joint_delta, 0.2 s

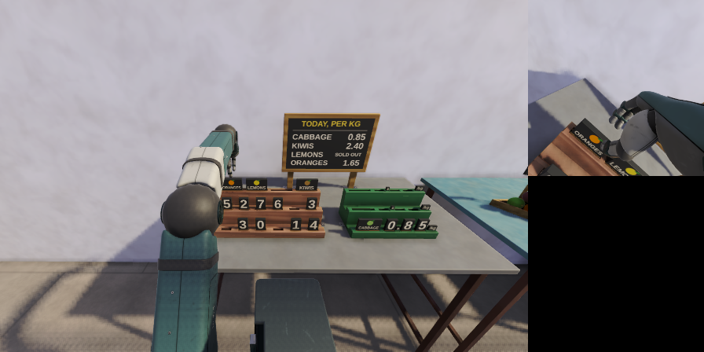R joints 90 30 62 45 0, 79 -692 241, 0 -11 -99, 1 -99 11, 32, tips 15 23 124, 24 70 125, 7 70 126. Torso joints 491. Base. Head -90 28. Camera -60 82 630, 0 -88 -47, -100 0 0

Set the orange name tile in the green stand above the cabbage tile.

R498513522465509490t500505500i500495500m500494499 B500500500
